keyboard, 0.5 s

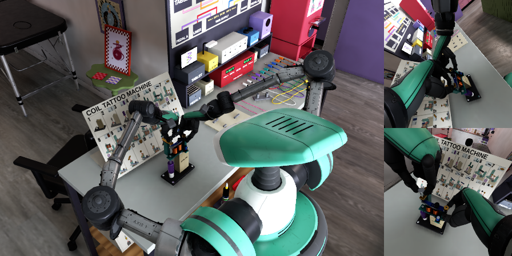R -28 890 992, -30 90 -31, -77 -4 64, 3, tips 15 34 124, 16 59 125, 6 45 63, -10 43 56, -22 42 51. L -78 835 936, 3 100 2, -59 4 -81, 3, tips 15 -34 124, 16 -60 125, 6 -44 63, -10 -43 55, -22 -42 51. Base. Camera 1950, 0 65 76, 100 0 0

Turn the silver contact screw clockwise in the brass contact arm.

R> x3 L> a1 f3 x3
